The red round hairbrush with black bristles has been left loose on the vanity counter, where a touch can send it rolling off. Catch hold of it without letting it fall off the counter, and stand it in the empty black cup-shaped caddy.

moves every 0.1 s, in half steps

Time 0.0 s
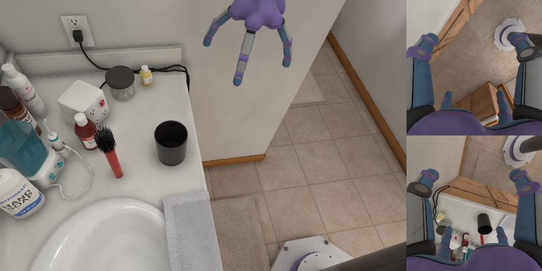C557 R541635402500600500472500404195t500390679i609500679m500609679r391500679 L596633165500600500483500599195t500610679i610500679m500390679r390500679

Rt500501500i499500500m500499500r501500500
R504498498500500502500t500512500i488500500m500488500r512500500
R511494495497502506500
R512488487493504511500t500510500i489500500m500489500r511500500
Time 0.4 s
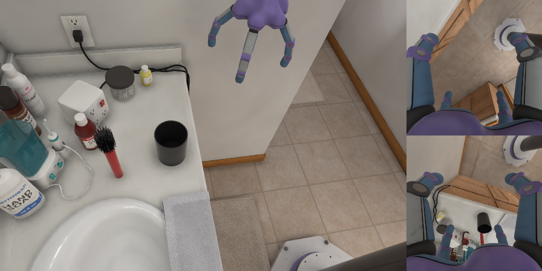C557 R542634402497600499471498404177t500402679i598500679m500598679r402500679 L596633165500600500483500599195t500610679i610500679m500390679r390500679

R509482477486508514500t500506499i490500499m500490499r510500499
R500478468480510518500t500505500i489500500m500489500r511500500
R493476461474510519500t500505500i489500500m500489500r511500500
R487476458470510516500t500507500i488500500m500488500r512500500
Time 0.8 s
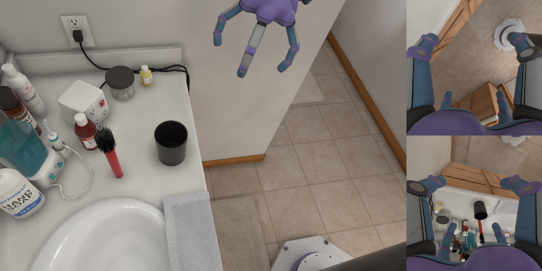C557 R541629394483597484466479409159t500408679i586500679m500586679r414500679 L596633166500600500483500599195t500610679i610500679m500390679r390500679

R481476457468510514500t500508500i489500500m500489500r511500500
R479476459464512512500t500509500i489500500m500489500r511500500
R476478463465512510500t500509500i488500500m500488500r512500500
R474480467465510506500t500509500i488500500m500488500r512500500
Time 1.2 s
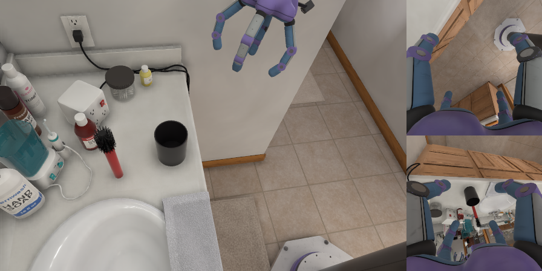C557 R536623385473589462461454420134t500419679i572500679m500572679r428500679 L596633166500600500483500599195t500610679i610500679m500390679r390500679

R476482469469508504500t500509500i495500500m500495500r505500500
R477484473471508505500t500509500i495500500m500495500r505500500
R473484473468508502500t500509500i497500500m500497500r503500500
R467484470466508502500t500501500
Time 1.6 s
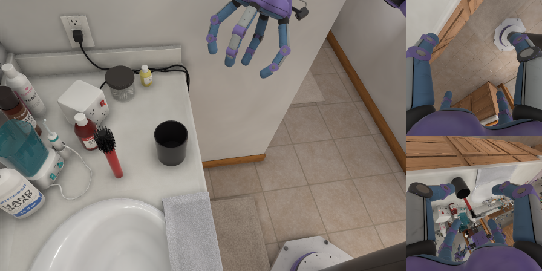C557 R531619378469577445457437435116t500430679i566500679m500566679r434500679 L596633166500600500483500599195t500610679i610500679m500390679r390500679

R463484469464508502500t500504500i490500499m500490499r510500499
R459486471464506500500t500502500i498500500m500498500r502500500
R455492472464506498500t500508499i492500499m500492499r508500499
R451496472464508496500t500504500i504500500m500504500r496500500
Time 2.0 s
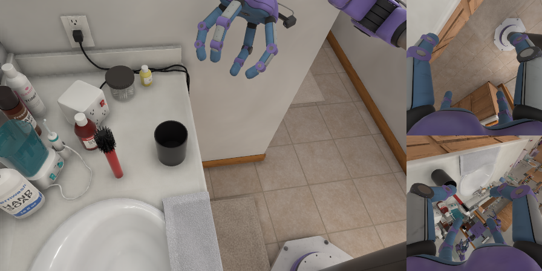C557 R522616371466560428454422457106t500435679i560500679m500560679r440500679 L596633166500600500483500599195t500610679i610500679m500390679r390500679

R447502473463510493500
R439510474463510491500
R427524473465510490500
R419536472469510490500
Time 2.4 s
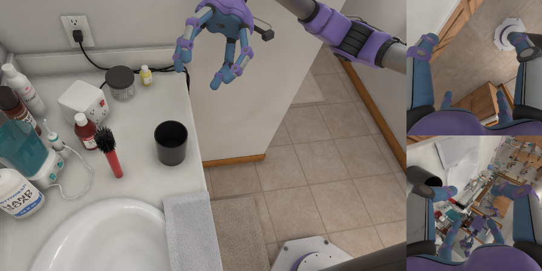C557 R508619365464542417446418482109t500435679i564500679m500564679r436500679 L596633166500600500483500599195t500610679i610500679m500390679r390500679

R415546474473512489500
R412552477477514487500
R412558479482514486500
R413562483486516484500
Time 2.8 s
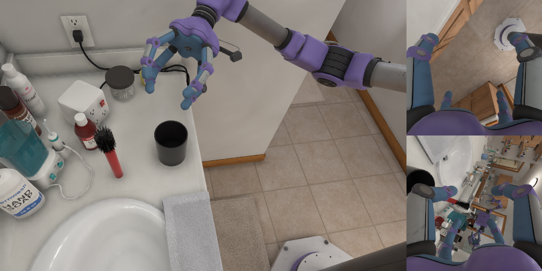C557 R489630360461532414437422500110t500435679i565500679m500565679r435500679 L596633166500600500483500599195t500610679i610500679m500390679r390500679

R417560488488516484500
R420558492490516487500
R428552497494516487500
R439542501497514488500
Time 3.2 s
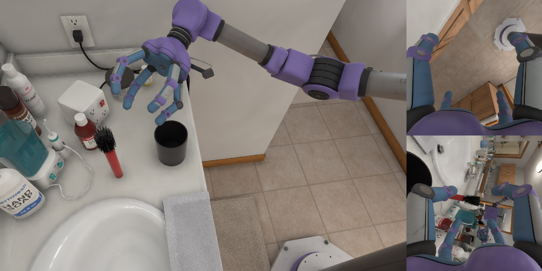C557 R473641358456530415430430512110t500435679i565500679m500565679r435500679 L596633166500600500483500599195t500610679i610500679m500390679r390500679

R453530504499512492500
R467522504499510494500
R483512504
hold
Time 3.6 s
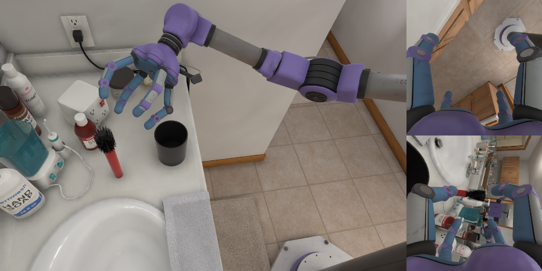C557 R467645358453531417428433516110t500435679i565500679m500565679r435500679 L596633165500600500483500599195t500610679i610500679m500390679r390500679

R500500504
hold
hold
hold
R493510489498500502500t500512500i488500500m500488500r512500500
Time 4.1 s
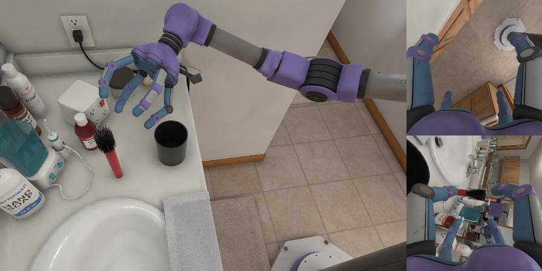C557 R467645359453531418428433516110t500435679i565500679m500565679r435500679 L596633165500600500483500599195t500610679i610500679m500390679r390500679

R485520474496500503500
R475530457491500505500t500512500i488500500m500488500r512500500
R468534448489502507500t500503499i496500499m500496499r504500499
R466536446491502505500t500507498i490500498m500490498r510500498
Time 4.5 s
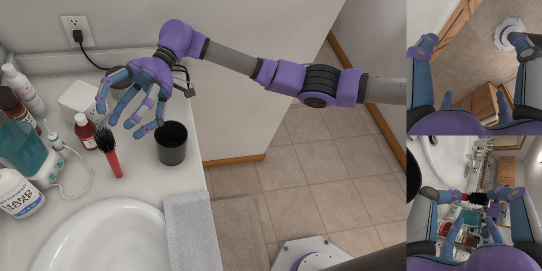C557 R462651351452525416430431520085t500448679i553500679m500552679r447500679 L596633166500600500483500599195t500610679i610500679m500390679r390500679

R470532446491500505500t500503500i497500500m500497500r503500500
R475524455494500503500t500507499i492500499m500492499r508500499
R482518470t500498501i503500501m500503501r497500501
R490508485i503500501m500503501r497500501
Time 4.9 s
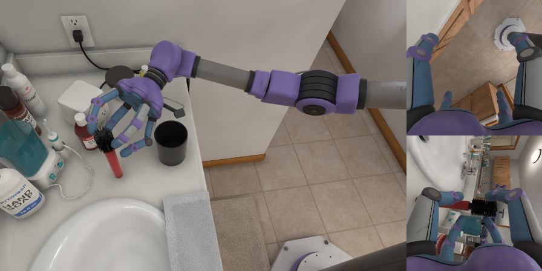C557 R457656341451519415432431523074t500453678i546500678m500546678r453500678 L596634165500600500483500599195t500610679i610500679m500390679r390500679

hold
R500500500500500502500
hold
hold
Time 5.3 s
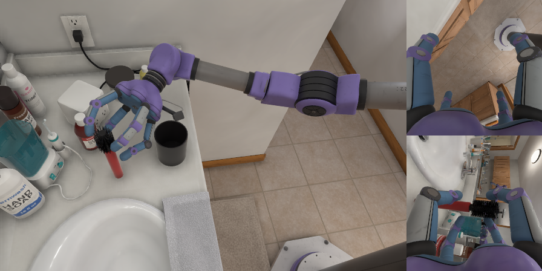C557 R456656341451519415432430523081t500450679i550500679m500550679r450500679 L596633165500600500483500599195t500610679i610500679m500390679r390500679

Rt500506500i494500500m500494500r506500500
Rt500512500i488500500m500488500r512500500
Rt500512500i488500500m500488500r512500500
Rt500512500i488500500m500488500r512500500
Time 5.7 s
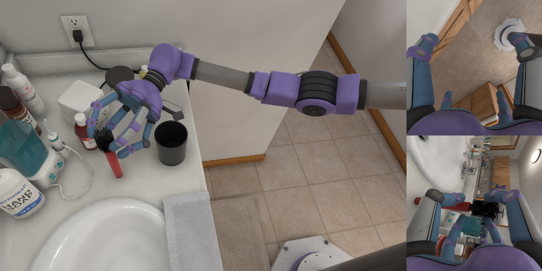C557 R456656341451519415432430523062t500460679i541500679m500541679r459500679 L596633165500600500483500599195t500610679i610500679m500390679r390500679

Rt500512500i488500500m500488500r512500500
Rt500512500i488500500m500488500r512500500
Rt500512500m500487500r513500500
Rt500503500i497500499m501496499r506500500
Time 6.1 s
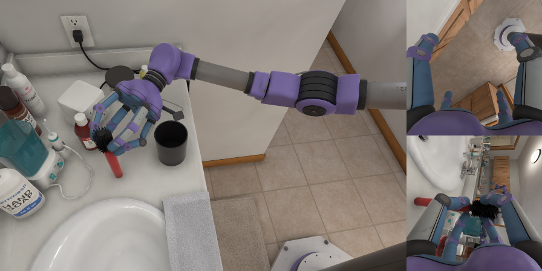C557 R456656341451519415432430523042t500472679i533499680m499533681r470500679 L596633165500600500483500599195t500610679i610500679m500390679r390500679

Rt500503497i491501495m502489494r505500496
Rt500507494i484502491m502483490r511499492
R500498500t500511493i480502490m502479489r515499491
R500486500i482503491m503481490r512498493
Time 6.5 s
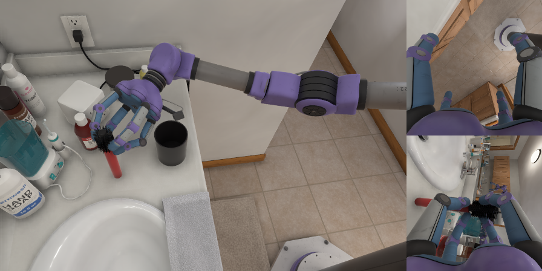C557 R456656341451519415432430523037t500473678i530498678m498530679r474501677 L596633165500600500483500599195t500610679i610500679m500390679r390500679

R502470502i483504492m504482491r511498494
R506446503t500509496i484506493m505483492
R508430503r512497495
R510414503i484507493m506484492
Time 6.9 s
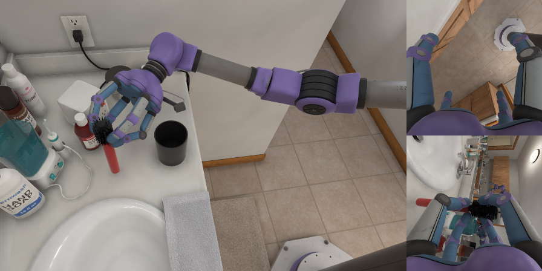C557 R457646341451519415432430523036t500474677i529497678m497529678r474501677 L596633166500600500483500599195t500610679i610500679m500390679r390500679

R515406506498500498500
R531406514
R545414524i484508492m507483492r512496494
R566436536
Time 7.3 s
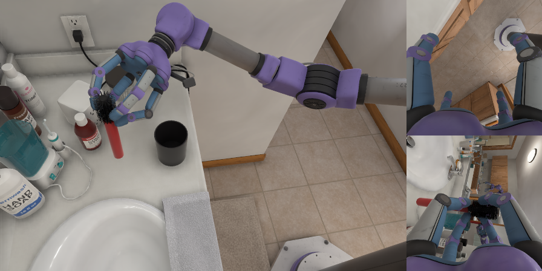C557 R463627344450520415432431524036t500474677i529497678m498529678r474501677 L596634165500600500483500599195t500610679i610500679m500390679r390500679

R582460542
R589484545
R587498543i484509492r511495494
R578506538
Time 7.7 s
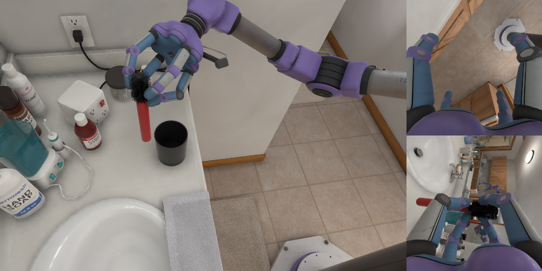C557 R481621353450520416432431524036t500474677i529497678m497529678r474501677 L596633166500600500483500599195t500610679i610500679m500390679r390500679

R565506532i483510492m508483492r511494495
R549504526
R534504518
R517502510i484510492m509483492
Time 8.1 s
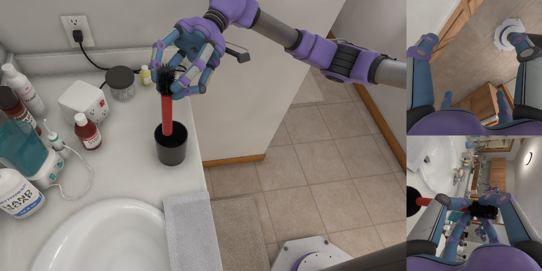C557 R492622358451519415432431524036t500474677i529498678m497530678r474501677 L596633166500600500483500599195t500610679i610500679m500390679r390500679

hold
R500500500
Ri484511492m510483491r511493495
R500502500
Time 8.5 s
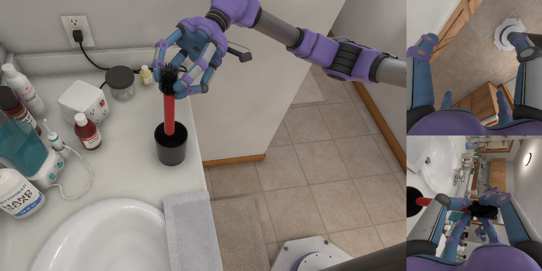C557 R493622359451519415432431524036t500474677i529498678m497530678r474501677 L596633166500600500483500599195t500610679i610500679m500390679r390500679

R502516502
R502536504
R503558506502500500500m511483491r510492495
R503574506504500498500
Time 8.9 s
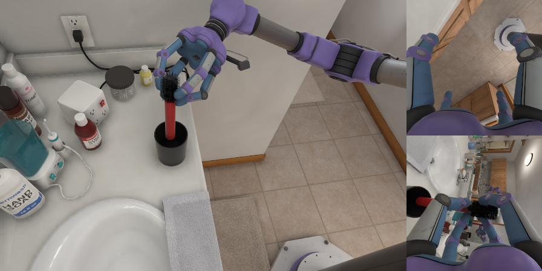C557 R493629359451520415432431524036t500474677i529498678m498530678r474501677 L596633166500600500483500599195t500610679i610500679m500390679r390500679

R502584502
R498588500502500498500
R498580498502500498500
R500564498
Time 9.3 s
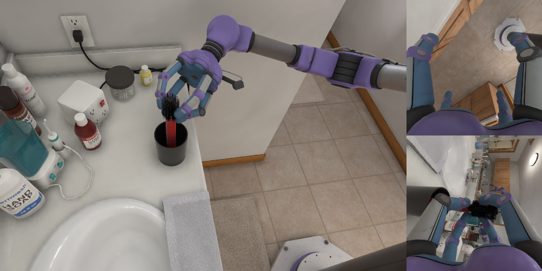C557 R493649359451522415431431522036t500474677i529498678m498530678r474501677 L596633166500600500483500599195t500610679i610500679m500390679r390500679

R500546498
R498532500
R500516500
hold
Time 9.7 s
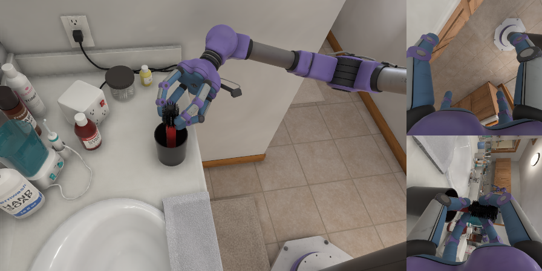C557 R494655359451522416431431522036t500474677i529498678m498530678r474501677 L596633166500600500483500599195t500610679i610500679m500390679r390500679

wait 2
Rt500505498i491504496m504491496r505496498
Rt500499500i499500500m500499500r501500500
R498498500t500498500i502500500m500502500r498500500
Rt500496500i504500500m501504500r496500500
R500500500t500488500i511502500m502510500r488499500
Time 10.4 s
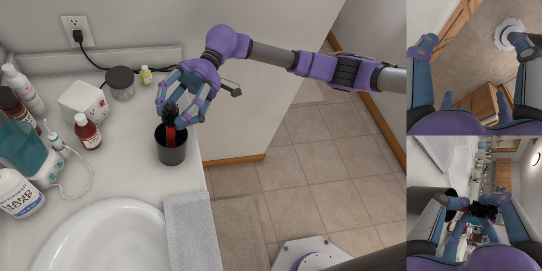C557 R493654359451522416431431522041t500472678i531497678m497532679r472501678 L596633166500600500483500599195t500610679i610500679m500390679r390500679

R502498502t500474501i525503500m503525500r474499501
R503486506504500498500t500468501i533502500m502533500r466499501
R507470511509500495500t500472501i528501500m501528500r470499501
R512452518511500493500i516501500m501516500
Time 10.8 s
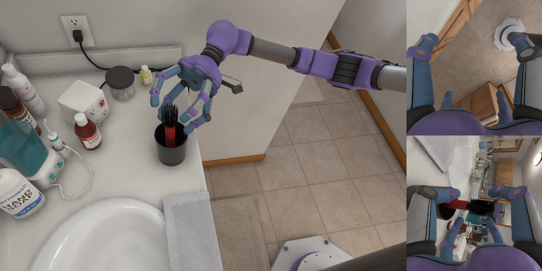C557 R494652360451525416430432520102t500440679i561499679m499562679r441500679 L596633166500600500483500599195t500610679i610500679m500390679r390500679

R513438524515500492500
R515422528517500490500r497500500
R515410528520500488500
R515406526522500487500
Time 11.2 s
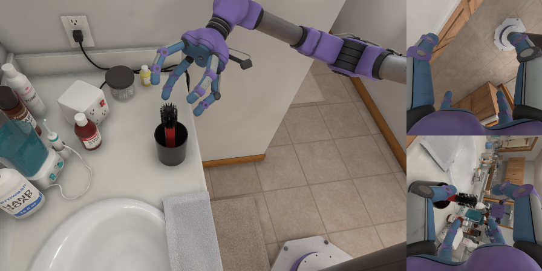C557 R497636366454539420425435512115t500433679i567500679m500567679r433500679 L596633166500600500483500599195t500610679i610500679m500390679r390500679

R513406524522500489500
R512418520519500490500
R510432515517500490500
R507450511513500492500
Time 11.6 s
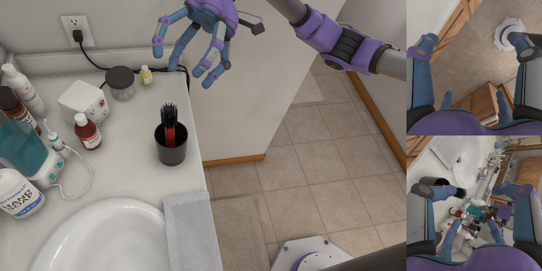C557 R500619371457554427420440503115t500433679i567500679m500567679r433500679 L596633166500600500483500599195t500610679i610500679m500390679r390500679

R503464506509498495500
R502482504
hold
hold
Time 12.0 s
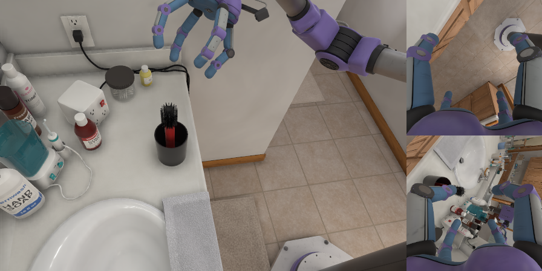C557 R501614372459557429418442501115t500433679i567500679m500567679r433500679 L596634166500600500483500599195t500610679i610500679m500390679r390500679

hold
hold
hold
hold
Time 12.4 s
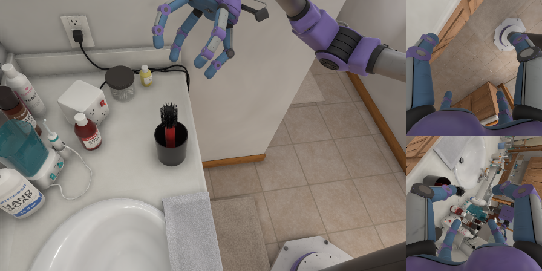C557 R501614372459557429418442501115t500433679i567500679m500567679r433500679 L596633166500600500483500599195t500610679i610500679m500390679r390500679

hold
hold
hold
hold
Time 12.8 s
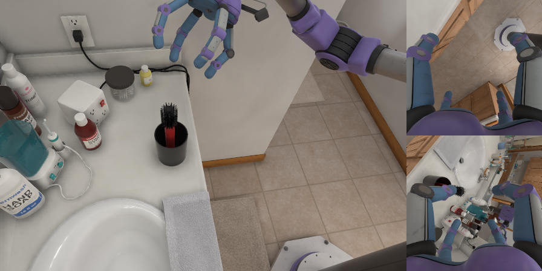C557 R501614372459557429418442501115t500433679i567500679m500567679r433500679 L596633165500600500483500599195t500610679i610500679m500390679r390500679

done
